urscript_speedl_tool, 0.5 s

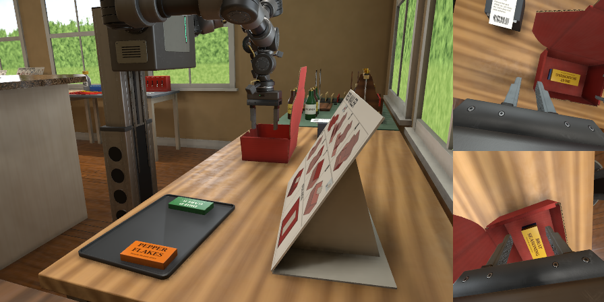R 126 226 1148, 1 100 0, -91 1 41, 68. L 179 137 1407, 32 94 -11, -32 0 -95, 30. Base. Camera 1146, -1 26 96, 100 3 0

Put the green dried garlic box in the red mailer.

speedl(in_tool([0.281, 0.008, -0.005, 0.01, -0.01, 1.05]), a=5) # right
rq_move(98) # right
speedl(in_tool([0.000, 0.000, 0.000, 0.00, 0.00, 0.00]), a=5) # left
rq_move(185) # left
set_base([0.000, 0.000, 0.000])
